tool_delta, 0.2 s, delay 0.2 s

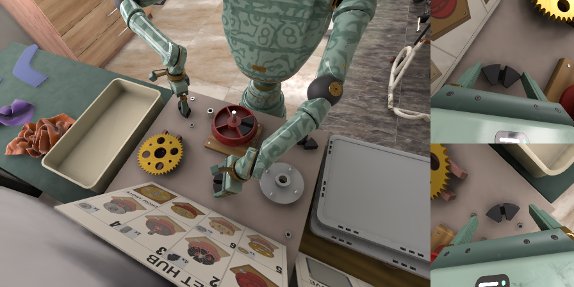R -213 681 595, -15 99 -8, -45 0 90, 110. L -54 722 252, -54 84 6, 10 0 99, 86. Base. Camera 755, -8 87 49, 100 9 0

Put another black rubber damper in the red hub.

R500499501 L505500491500500500491 B500500500
